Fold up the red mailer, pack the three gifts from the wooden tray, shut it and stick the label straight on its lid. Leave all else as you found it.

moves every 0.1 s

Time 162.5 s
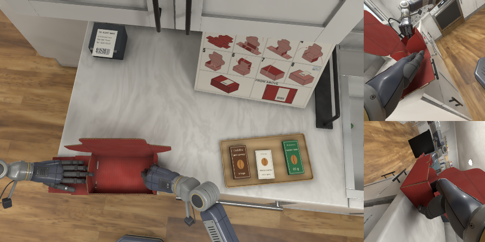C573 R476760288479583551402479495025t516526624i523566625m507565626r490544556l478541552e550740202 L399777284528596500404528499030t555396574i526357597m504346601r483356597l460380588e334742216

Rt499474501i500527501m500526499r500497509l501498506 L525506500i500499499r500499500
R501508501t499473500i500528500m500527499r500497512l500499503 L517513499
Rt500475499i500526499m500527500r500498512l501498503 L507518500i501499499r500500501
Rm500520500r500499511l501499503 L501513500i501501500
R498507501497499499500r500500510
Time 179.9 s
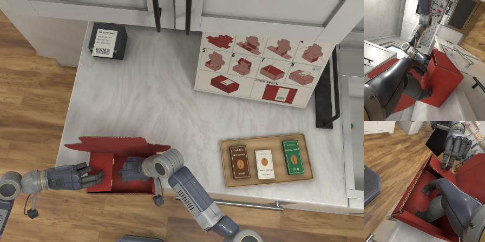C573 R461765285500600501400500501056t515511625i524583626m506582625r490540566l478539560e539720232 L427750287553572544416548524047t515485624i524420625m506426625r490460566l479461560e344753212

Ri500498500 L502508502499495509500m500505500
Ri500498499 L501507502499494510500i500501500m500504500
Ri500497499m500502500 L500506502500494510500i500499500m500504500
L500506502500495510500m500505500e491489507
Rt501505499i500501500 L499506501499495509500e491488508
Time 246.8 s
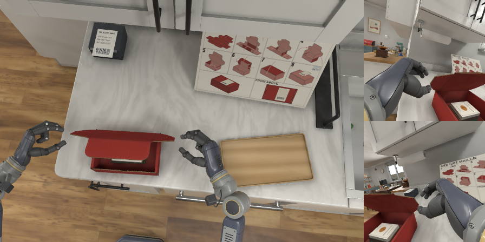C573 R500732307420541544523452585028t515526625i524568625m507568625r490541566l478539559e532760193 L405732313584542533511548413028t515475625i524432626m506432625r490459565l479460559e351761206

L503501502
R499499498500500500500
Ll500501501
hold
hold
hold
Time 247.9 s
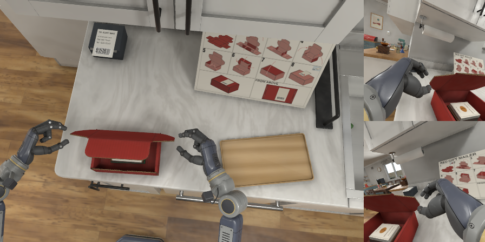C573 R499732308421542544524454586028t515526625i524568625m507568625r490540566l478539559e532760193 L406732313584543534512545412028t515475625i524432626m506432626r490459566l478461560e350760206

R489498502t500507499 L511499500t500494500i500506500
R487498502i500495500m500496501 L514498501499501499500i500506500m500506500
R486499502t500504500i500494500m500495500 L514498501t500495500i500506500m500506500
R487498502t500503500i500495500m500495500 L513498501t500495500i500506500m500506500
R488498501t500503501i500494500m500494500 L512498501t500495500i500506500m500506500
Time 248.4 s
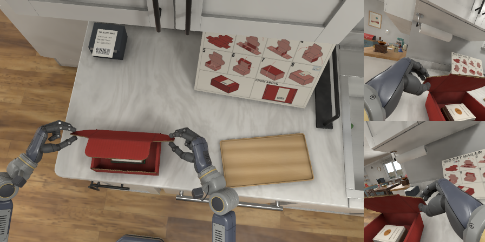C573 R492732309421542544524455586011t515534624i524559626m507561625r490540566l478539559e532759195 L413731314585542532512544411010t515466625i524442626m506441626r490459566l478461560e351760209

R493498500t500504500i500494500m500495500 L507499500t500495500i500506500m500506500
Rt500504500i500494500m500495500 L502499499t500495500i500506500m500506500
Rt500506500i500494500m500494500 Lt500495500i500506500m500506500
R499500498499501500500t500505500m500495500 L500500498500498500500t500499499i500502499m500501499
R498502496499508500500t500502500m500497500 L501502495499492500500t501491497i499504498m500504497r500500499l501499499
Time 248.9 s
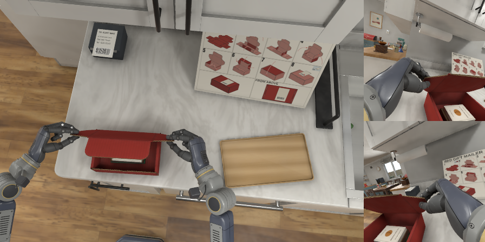C573 R491732309422542546526456586000t515538625i524553626m507554626r490540566l478539559e532759196 L414731314584542535515544411001t515463625i524448626m506446626r490459566l478461560e352760210

R497503493499514501500t501508497i498495498m499496498r500500499l501500499 L503503491499486500500t502483493i498507496m499507495r500500497l501500497
R496503490498517501500t502516493i497491496m499493495r500500497l500500497 L503503489498483500500t502478491i497510496m499511494
R495502490497517502500t503522490i497489495m499490493l501500497 L504502489497483499500r500500497l501500497
R494501491495517503500r500500497 L505502490495483497500t503481492r500500497l501499497
R492502491493516504500m499488494r500500497l501501498 L506502490492484496500m499512494
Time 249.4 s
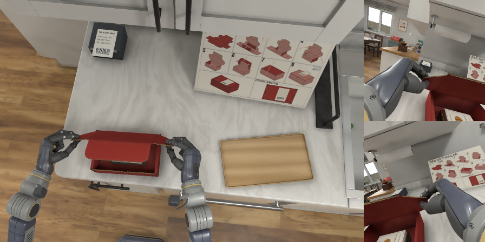C573 R489733306438543565553462576000t514541623i524551625m507555626r490540563l479539556e518768190 L415733310570544556543537418000t514460624i523449625m506446626r490459561l479461555e369769201

R490501491492515506500m498487494l500500498 L508501490491485495500r500500497l500500498
R488501492491513507500t504519493r500500497l500500498 L511501491490486494500r500499497l500500498
R485500494490512509500t504518493i497488495r500500497l500500498 L513500492490488492500
R483499495490511510500 L516499493489489491500r500499497l500499498
R480499496490511510500t504520492m500490495r500501497l500501498 L519499493489489491500
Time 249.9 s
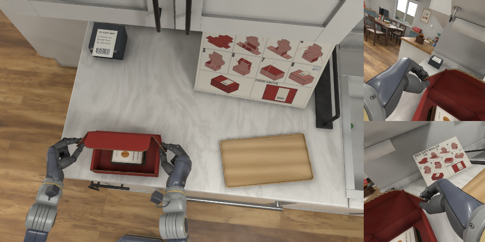C573 R484733303448546572575485564000t516539624i525552626m505552625r490540559l479540553e509769194 L420733306561546564566515426000t516460624i523447626m506448625r490459557l479460552e376770206

R476499496491511510500 L522499493490489491500
R473500497492510511500t502522491m501493496l500501498 L525500494490490490500i498512495m500508496r500499499l500499499e505489534
R473501497493508510500 L526501495491491491500e507488533
R478501498495504506500t500522490r499501499l500501499 L521501496494496494500t499478491i498512495m499508496l500499499e506492521
Le503497509
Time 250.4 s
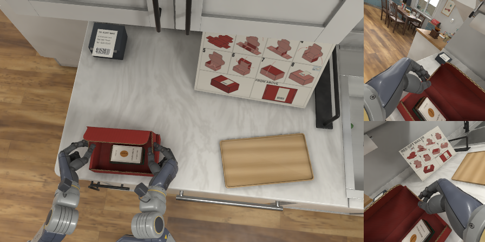C573 R477733302456547577588504548002t519538625i527556627m507554625r490541557l478542551e507766205 L427733305555546570580495440003t519463625i525443627m507446626r490458556l478459551e379765219

Rt497522491i494483494r499502499
Lt497478491r499499500
R488501500499495501500 L511502498499504500500
R487503498499500502500 L512503497499499499500
R485505496498505503500 L513506495498495498500t496479491
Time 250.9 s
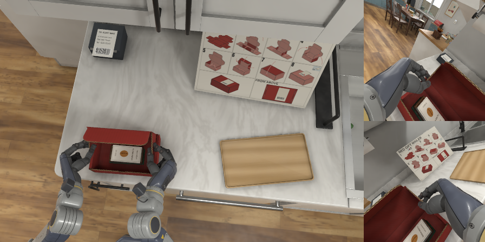C573 R477733301459546579590506543001t518539625i527555627m507554625r490543556l478542551e506766206 L427733304551546573584494446003t518463624i525443627m505446626r489457556l478458551e380765221

R485509493497504504500 L512510492497497496500
R488514492497500504500e499503494 L510514490496501496500
R490517491497497504500i493483493m498491496 L508517489496503496500
R491518492497495503500 L507518490
R494519493498493500500 L505519492499506501500
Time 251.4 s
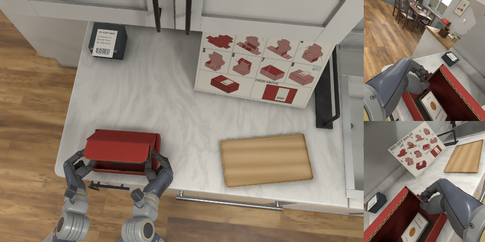C573 R475739297460545580591512539002t512539624i524557627m506556626r490543556l478542551e504768202 L428739300550545574586488450003t514463624i526443627m505446626r489457556l478458551e382768215

R498519495500493496500t505520492m499489494 L502518494500508504500
R501517496502492492500 L500516496503509507500t503479492i495516494
R502515497503492490500 L499514497505508510500
R500510498502494493500t505521492i496480492 L500509498503506507500t505479492i495517493
hold
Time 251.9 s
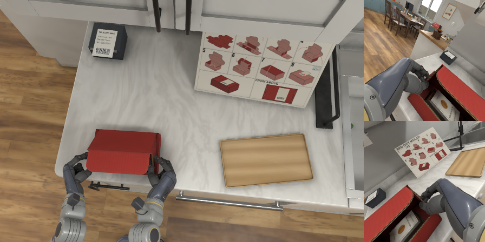C573 R477745295460546579589498546002t515538624i519555627m507554625r490543556l478542551e501772187 L426745298551546573582501443000t514462624i526445626m505448625r489457556l478458551e382772200

hold
Rt502522491i503483493m499491496
Lm500506497
Rt500517494i501485494m499493497 Lt503481493i494514494m500505497
Rt497506498i495495498m500499499 L504502499499500501500t502485495i494513495m500503499
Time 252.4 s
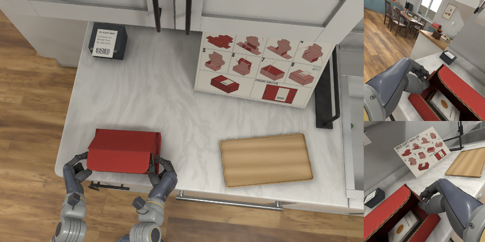C573 R477746295460547579589498546000t517538625i524555627m506552624r490543556l478542551e501772187 L426745298550546573582501443000t515462624i526445626m506449624r489457556l478458551e382772199

Rt497499500i492500500m500503501 L504503499499497501500t502487496i494512495m500501499
Rt499498500i495501500m501504501 L503502499500496501500t502490497i496511496m501501500
R501500498t500497500i496502500m500505501 L502501499500496501500t502491497i497509496
R511498491499497498500t500496500i497503499m500506500 L502501499500496501500t501492498i498509497m501500500
R523496485497494496500t500488499i500513499m500513500r500500503l501498502 L501501500500496501500i498508497
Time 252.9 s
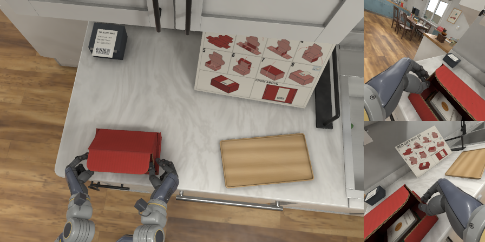C573 R479746293458549576587497550010t515532625i516556627m506557624r490543556l478542551e501772185 L426746298543546578587503451001t516463625i524446626m507448625r489457556l478458551e382771203

R536492485495491493500t500479499i501519500m500516501r500499504l500499503 Lm500499500l500500501
R541489489494488490500t500478499i503520499m500518501r500498507l501498506 Lt499492498r500500501
R534485495494487488500t500486500i504516499m500516500r500499504l500500504 Lt500493498i498507498m499502499l501500501
R522481499494486488500t500495500i504510499r500501504l500500502 Lr500501501
R512478500493486488500i504505499r500500502l500500502e538486537 Li498507498l501501501
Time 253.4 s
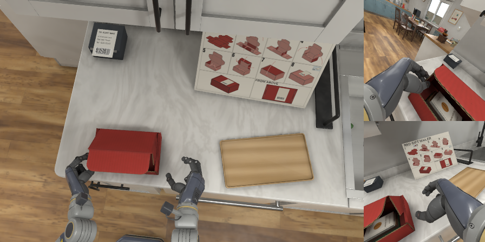C573 R496738288453565560572489569055t515511624i521581626m506581625r490542563l478540556e507771188 L426746298542547578588503452001t516463625i524446626m506449624r490457557l478458552e382771204

R505476502493486488500r500500502e541480540 Lm500501500r500501501
R501475503493486488500 Lt499493498
R500475504493486488500i501500500r500499501l501500501
R498475504493486489500r500499501
R495475504493486489500
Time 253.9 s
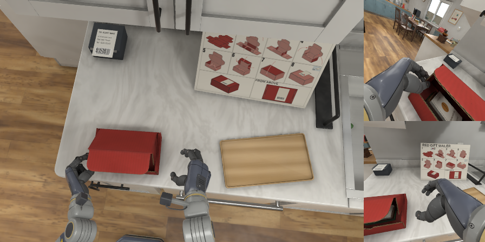C573 R497726290457582537548486587056t515511624i524582625m506582625r490540565l479540559e526756210 L426746298542547578588503452001t516463625i523446626m506449625r490458558l478459553e382771204

R491478505493487488500r500500501l500499501
R488481505494487488500
R482485504494486489500
R476488504493486489500
R470491505493487489500
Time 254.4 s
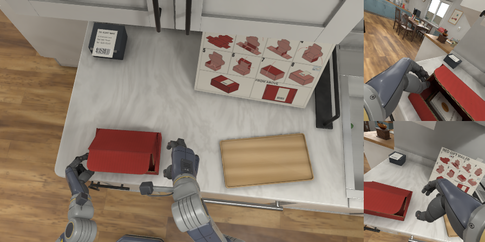C573 R488718292469594516521491597056t515511624i524582625m506582625r490540566l478539559e531738227 L426746298541547578588503452001t516463625i523446626m506449625r490458558l478459553e382771204

R466493505494487489500e492470526
R464495504494486488500
R464495504493486488500e490467523
R459497505493487489500e485464523
R453500506493488490500e475469523
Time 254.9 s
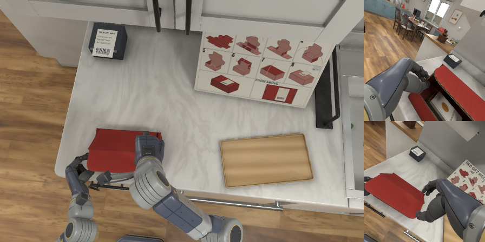C573 R468716294489599497495503600056t515511624i524582625m506582625r490540566l478539559e525720241 L426746298541547578588503452001t516463625i523446626m506449625r490458558l478459553e382771204

R447504506494490492500e466477521
R445507506494492493500
R448509506494494494500
R454512506494495495500
R469518505492496497500 Lt498493498i499506498m500499500l500500501
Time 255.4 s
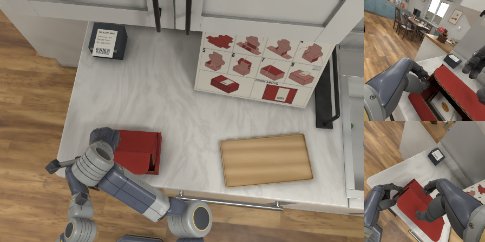C573 R441721298503598483482517597056t515511624i524582625m506582625r490540566l478539559e504710250 L426746298542547578588503452001t516463625i523446626m506449625r490458558l478459553e382771204

R485521503490498498500
R496514501493500499500
Lt499493498i499505498m500501500
R500500499t500501500 L501500499500500500500
R500500499
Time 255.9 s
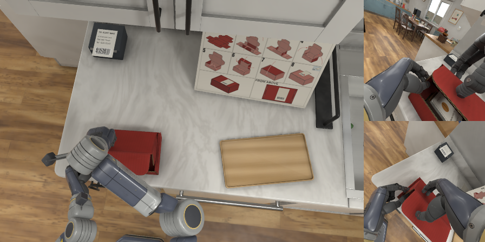C573 R439726298505597475482526595056t515511624i524582625m506582625r490540566l478539559e498710251 L426746298541547578588503452001t515464625i524446626m506449625r490458558l478459553e382771204

Lt499495498i499504498
L500500498t500498500i500502500m500500499
L499500497t500501500i500499500m500499500
L499499497t500502500i500498500m500497500
Lt499503500i500496500m500496501
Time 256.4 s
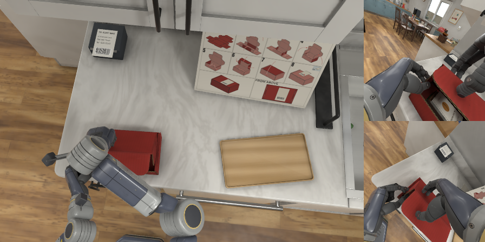C573 R439726298504597475482526595056t515511624i524582625m506582625r490540566l478539559e498710251 L426746298542547578588503452005t516466625i524444626m506447625r490458558l478459553e382771204

Lt500504500i499496500m500495501
Rt500501500 L497500498500501500500t500510499i499488499m500486500r500500502l500500502
L484501494500505500500t500517499i499484499m500478499
Rt500502500 L470500491499509500500t500523499i500478499m500474499r501503504
L463499493499513500500t500526500i501474500m500474501r500502504l500500502
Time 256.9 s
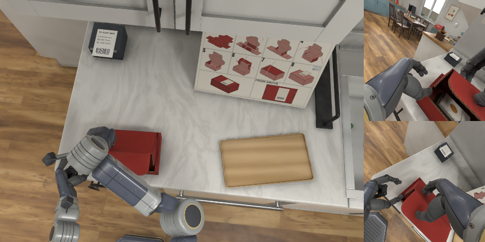C573 R439726298504597475482526595055t515512624i524582626m506582625r490540566l478539559e499710251 L417746295549548573582502443049t515486624i523423626m506421624r490460562l478459555e383773192

L461499498500516499500t500527500i501472500m500474501
Rt500500501 L464499502501517499500t500522499i500476499m500476501r500500502
Rt500499500 L470500505501518500500t500513498r500500502l501500502
L480502508500519501500i500494498
L489503511500520500500l501501503
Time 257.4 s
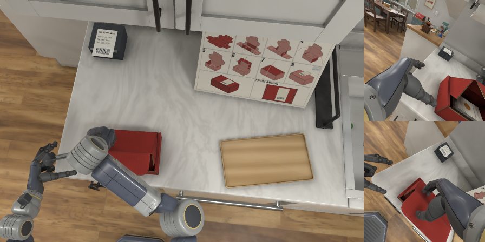C573 R439726298504597475482526595055t515512624i524582626m506582625r490540566l478539559e499710251 L402747298570548553559501420096t515512623i524396625m506394626r490460565l478460558e387773186

L496504513500520500500r500499501
L501505514500519500500l500501501
L505505516500519500500e471494527
L506505517500519500500
L506506517499519500500
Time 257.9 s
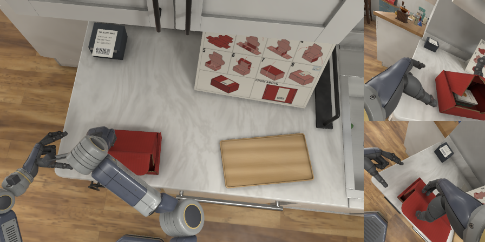C573 R439726298504597475482526595055t515512624i524582626m506582625r490540566l478539559e499710251 L403750306585548524526501404096t515512623i524398626m506394626r490460566l478461560e373770201

L507506516499519499500
L507505517500518499500
L507505517500518500500
L509506516500519500500
L512506514500518500500
